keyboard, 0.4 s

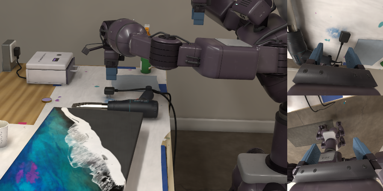R 226 394 1904, 0 100 0, 2 0 100, 94. L -107 586 1755, 0 100 0, 0 0 100, 64. Camera 1559, 1 36 93, 100 -3 0

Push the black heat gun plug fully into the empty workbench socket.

L> a22 f33 w27
